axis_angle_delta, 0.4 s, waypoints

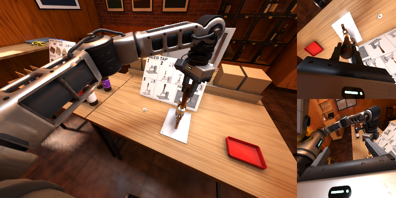R 316 -226 434, 8 99 -15, 100 -8 -4, 110. L 472 -53 248, 0 0 -100, 81 58 0, 31. Base. Camera 121 21 495, 72 19 -67, 25 -97 0

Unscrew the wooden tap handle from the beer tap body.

left position: 0.1 0.0 0.0; rotation: 0.00 0.00 1.00 11.5; gripper: 2.1
